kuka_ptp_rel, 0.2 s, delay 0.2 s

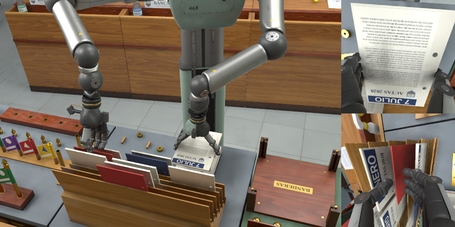R joints 107 60 -123 94 -61 -7 -35, 599 -442 284, 28 -11 -95, -89 35 -30, 21, tips 0 -20 145, 23 18 146, 0 19 147, -23 19 147. L joints 71 -3 -101 70 -73 -13 50, 465 -84 114, -3 -3 -100, 37 93 -4, 126, tips 0 83 140, 23 -80 143, 0 -80 143, -23 -80 143. Torso joints 889. Base. Camera 1560 -166 1165, -78 -1 -62, 4 100 -6

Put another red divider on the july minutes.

R: PTP_REL {A1 -0.65, A2 -0.03, A3 -0.10, A4 -0.23, A5 0.66, A6 -0.25, A7 -0.17}
R: GRIP(21.4)
L: PTP_REL {A1 -0.41, A2 -0.07, A3 -0.31, A4 -0.56, A5 0.51, A6 -0.13, A7 -0.48}
